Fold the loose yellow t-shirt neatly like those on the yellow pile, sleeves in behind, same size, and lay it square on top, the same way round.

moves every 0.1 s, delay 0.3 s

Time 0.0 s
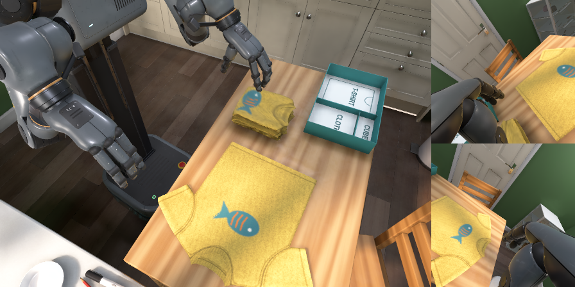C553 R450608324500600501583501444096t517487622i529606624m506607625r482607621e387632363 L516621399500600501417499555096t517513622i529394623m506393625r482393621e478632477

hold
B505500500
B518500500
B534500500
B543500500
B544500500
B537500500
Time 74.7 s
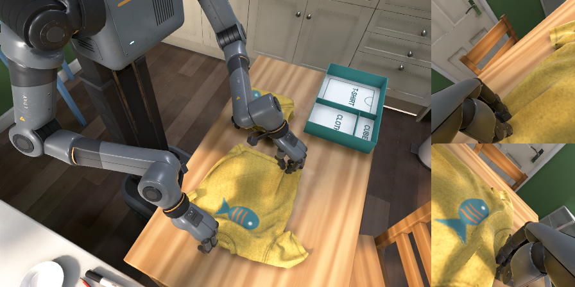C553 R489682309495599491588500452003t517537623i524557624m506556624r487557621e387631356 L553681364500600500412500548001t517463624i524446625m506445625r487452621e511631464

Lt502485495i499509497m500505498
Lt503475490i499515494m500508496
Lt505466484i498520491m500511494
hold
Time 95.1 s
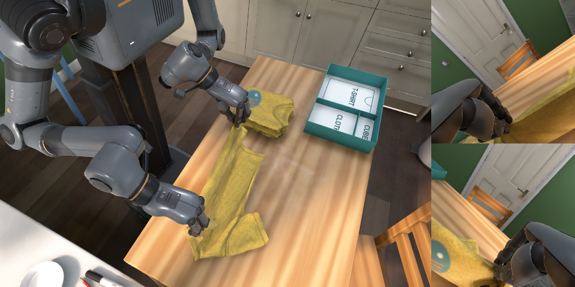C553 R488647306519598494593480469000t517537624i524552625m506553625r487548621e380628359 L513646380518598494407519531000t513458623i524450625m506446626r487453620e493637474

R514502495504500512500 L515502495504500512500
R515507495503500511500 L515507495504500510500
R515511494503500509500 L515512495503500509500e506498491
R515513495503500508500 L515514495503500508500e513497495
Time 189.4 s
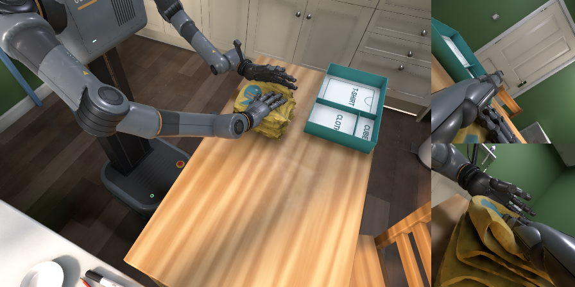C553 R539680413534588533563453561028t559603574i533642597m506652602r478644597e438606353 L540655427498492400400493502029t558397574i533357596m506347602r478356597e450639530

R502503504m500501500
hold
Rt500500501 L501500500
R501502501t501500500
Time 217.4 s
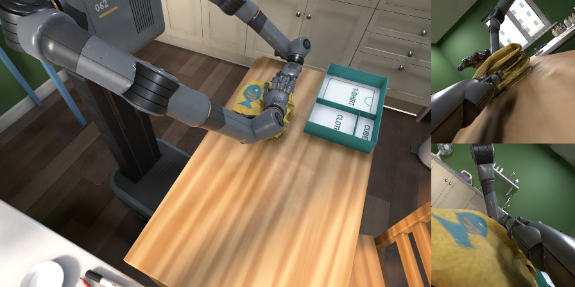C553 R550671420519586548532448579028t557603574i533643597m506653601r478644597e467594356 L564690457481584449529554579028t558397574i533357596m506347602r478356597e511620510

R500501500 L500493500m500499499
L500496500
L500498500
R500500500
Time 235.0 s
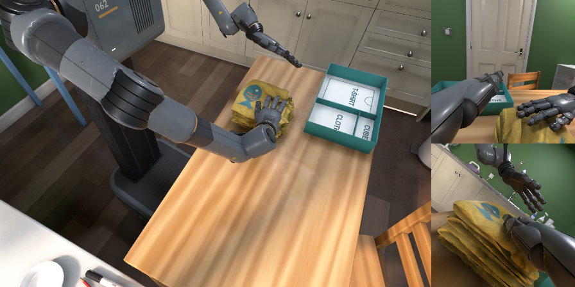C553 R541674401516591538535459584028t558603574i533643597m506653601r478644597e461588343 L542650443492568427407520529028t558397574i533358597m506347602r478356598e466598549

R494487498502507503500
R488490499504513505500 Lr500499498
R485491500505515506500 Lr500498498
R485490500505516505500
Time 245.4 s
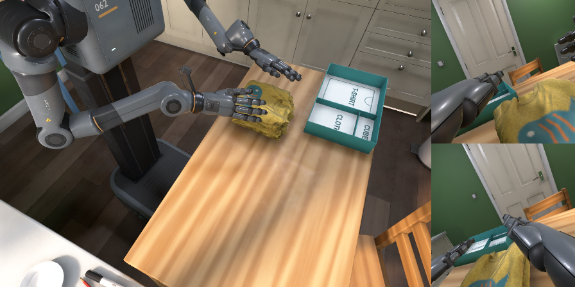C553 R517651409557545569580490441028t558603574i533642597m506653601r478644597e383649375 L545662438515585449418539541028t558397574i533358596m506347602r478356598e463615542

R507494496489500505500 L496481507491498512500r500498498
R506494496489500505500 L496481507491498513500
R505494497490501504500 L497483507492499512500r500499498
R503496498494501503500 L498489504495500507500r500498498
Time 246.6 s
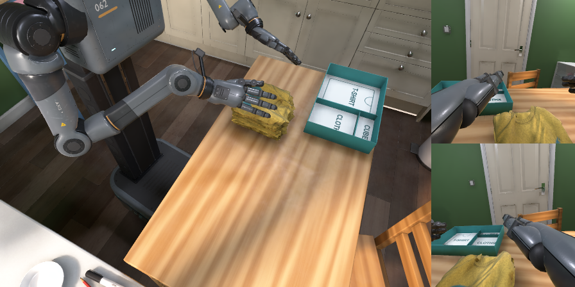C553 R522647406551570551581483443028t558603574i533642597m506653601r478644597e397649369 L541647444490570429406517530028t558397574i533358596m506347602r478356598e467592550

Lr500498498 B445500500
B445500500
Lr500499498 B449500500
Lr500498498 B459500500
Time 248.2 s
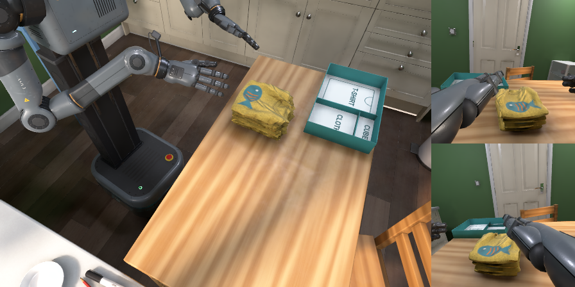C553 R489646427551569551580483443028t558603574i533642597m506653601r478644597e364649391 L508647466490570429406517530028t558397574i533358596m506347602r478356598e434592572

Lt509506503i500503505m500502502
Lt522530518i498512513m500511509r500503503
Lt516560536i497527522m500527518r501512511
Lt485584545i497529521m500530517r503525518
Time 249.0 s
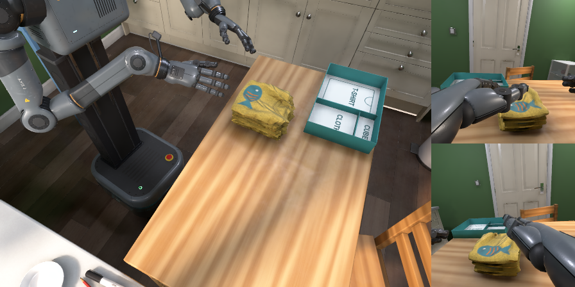C553 R489646427551569551581483443028t558603574i533642597m506653601r478644597e364649391 L508647465490570429406517530058t575450608i531381617m506371618r480369611e434592572

hold
Rt509494503i500496504m500499502 Lt497503499
Rt522471518i499491510m500489510r501495505
Rt516441536i497476520m500476517r502486513
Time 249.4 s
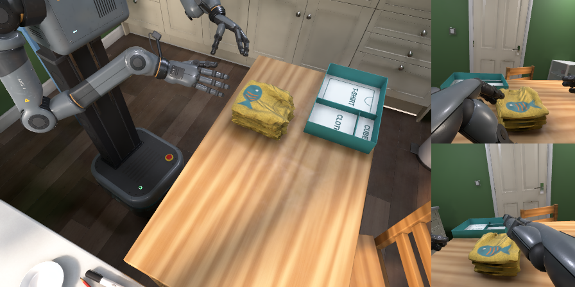C553 R489646427551569551581483443028t558603574i533642597m506653601r478644597e364649391 L508647466490570429406517530096t520510623i529395624m506392625r482392621e434592572

Rt485417545i496469522m500466519r503472520
Rt444415533i497476515m500472512
Rt443437515i498486508m500481507r502482509
Rt466465500m500488502r501487505
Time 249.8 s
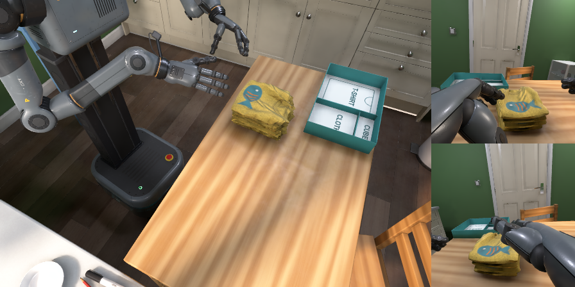C553 R489646427551569551581483443042t577578590i532633607m506641611r479639603e364649391 L508647466490570429406517530096t517513622i529396624m506393625r482393621e434592572

Rt487485497i500497501m500493501
Rt494495498
hold
hold
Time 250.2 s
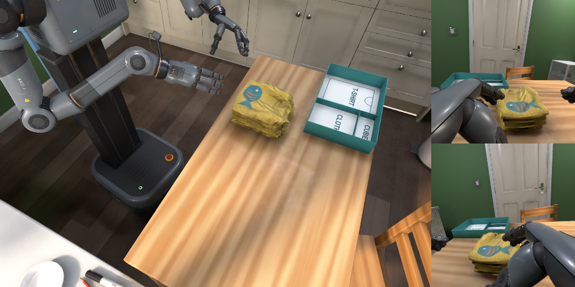C553 R489646427551569551581483443096t523492624i529608623m506611624r482612619e364649391 L508647466490570429406517530096t517513622i529396624m506393625r482393621e434592572

hold
hold
hold
hold
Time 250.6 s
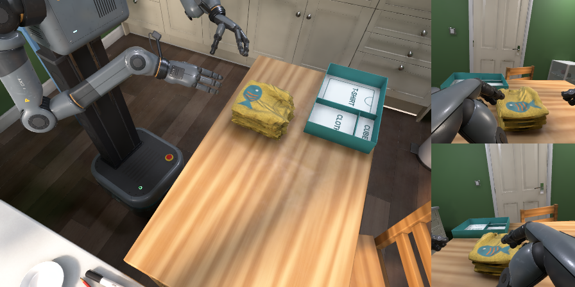C553 R489646427551569551581483443096t517487621i529603625m506608624r482607621e364649391 L508647466490570429406517530096t517513622i529396624m506393625r482393621e434592572

hold
hold
hold
hold
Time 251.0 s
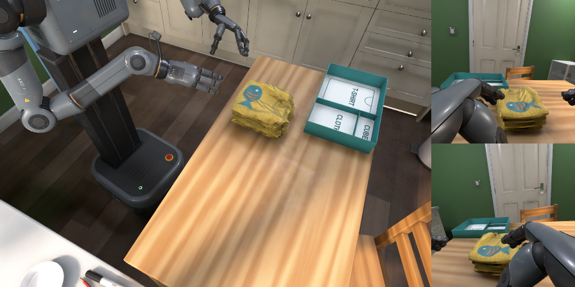C553 R489646427551569551581483443096t517487621i529602625m506608624r482607621e364649391 L508647465490570429406517530096t517513622i529396624m506393625r482393621e434592572

hold
hold
hold
hold
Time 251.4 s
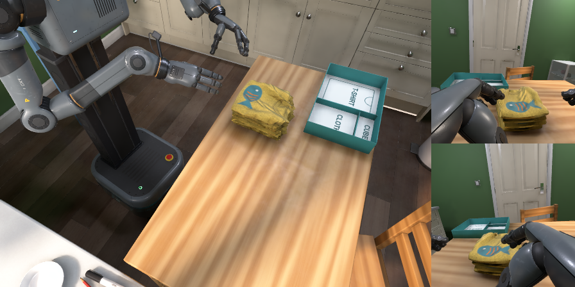C553 R489646427551569551581483443096t517487621i529602625m506608624r482607621e364649391 L508647466490570429406517530096t517513622i529396624m506393625r482393621e434592572

done
